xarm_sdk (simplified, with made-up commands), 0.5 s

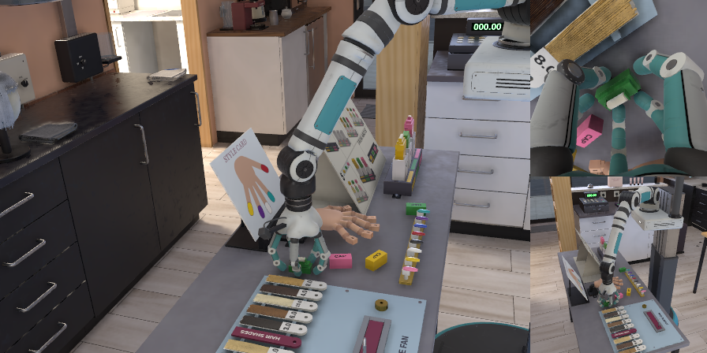R 456 471 17, 0 0 -100, 17 -98 0, 41, tips 0 -28 147, 39 -13 147, 17 23 146, -16 23 146, -39 -13 146. Base. Camera -14 1474 725, 44 -80 -40, -89 -45 -6
arm.set_servo_cartesian([456.5, 470.5, 17.0, -179.9, -0.3, 10.0])
arm.set_gripper_position(220)
arm.move_thumb(0.0, -28.4, 146.7)
arm.move_index(39.1, -12.9, 146.9)
arm.move_middle(16.7, 23.3, 146.4)
arm.move_ring(-16.4, 23.2, 146.2)
arm.move_little(-39.1, -12.7, 146.5)
base.move(0.0, 0.0, 0.0)

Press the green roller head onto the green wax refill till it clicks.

arm.set_servo_cartesian([456.1, 470.6, 15.3, -179.8, -0.3, 10.0])
arm.set_gripper_position(172)
arm.move_thumb(0.0, -23.5, 146.7)
arm.move_index(34.1, -10.9, 146.9)
arm.move_middle(13.7, 19.3, 146.4)
arm.move_ring(-14.4, 20.2, 146.2)
arm.move_little(-35.1, -11.7, 146.5)
